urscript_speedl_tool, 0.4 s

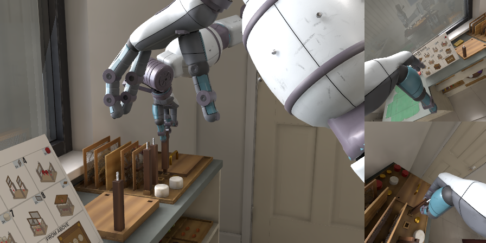R -55 385 1458, 0 100 2, 37 -2 93, 4, tips 21 39 153, 24 73 155, 9 54 84. L -26 133 665, 0 100 -1, 94 0 -33, 119, tips 21 14 152, 30 -130 154, 6 -130 154. Base. Camera 543, 0 23 97, 100 0 0

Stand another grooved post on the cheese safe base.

speedl(in_tool([0.000, 0.000, -0.017, 0.00, 0.00, -0.05]), a=5) # right
rq_move(255) # right
set_thumb([0.000, 0.000, 0.000]) # right
set_index([0.000, 0.000, 0.000]) # right
set_middle([0.000, 0.000, -0.008]) # right
speedl(in_tool([0.000, 0.000, 0.000, 0.00, 0.00, 0.00]), a=5) # left
rq_move(0) # left
set_thumb([0.000, 0.000, 0.000]) # left
set_index([0.000, 0.000, 0.000]) # left
set_middle([0.000, 0.000, 0.000]) # left
set_base([0.000, 0.000, 0.000])
